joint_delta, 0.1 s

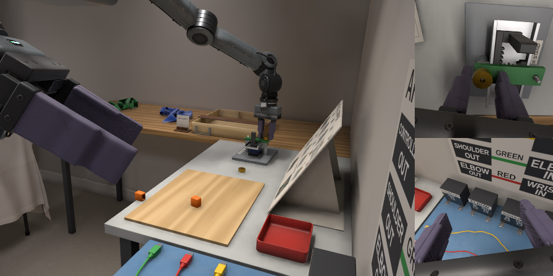R joints -21 117 -55 127 45 -5 -106, 374 -435 1178, 79 27 -55, 38 -92 9, 94. L joints 36 44 -26 29 -64 -32 117, 452 589 913, 0 0 -100, -95 33 0, 34. Torso joints 735. Base. Camera 506 -677 1263, -22 94 -28, 97 23 3

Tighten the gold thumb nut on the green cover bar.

R499499501499500500499500 L485490565502505453736500 B500500500
